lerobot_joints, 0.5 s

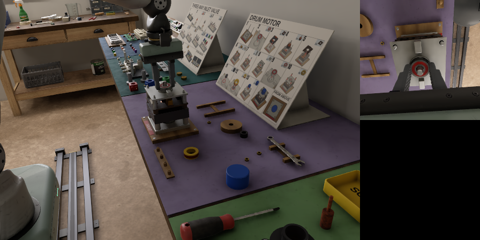R joints -71 29 -60 98 27 68 -86, 482 227 143, 1 0 -100, -100 0 -1, 33. Torso joints 457. Camera 300 -566 442, 24 86 -46, 95 -30 -7
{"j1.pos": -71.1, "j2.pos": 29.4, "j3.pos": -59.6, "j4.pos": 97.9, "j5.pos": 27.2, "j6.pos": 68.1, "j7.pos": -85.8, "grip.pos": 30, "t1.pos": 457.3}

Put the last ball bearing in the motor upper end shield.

{"j1.pos": -71.2, "j2.pos": 28.9, "j3.pos": -59.5, "j4.pos": 97.5, "j5.pos": 26.4, "j6.pos": 69.0, "j7.pos": -85.2, "grip.pos": 15, "t1.pos": 457.0}
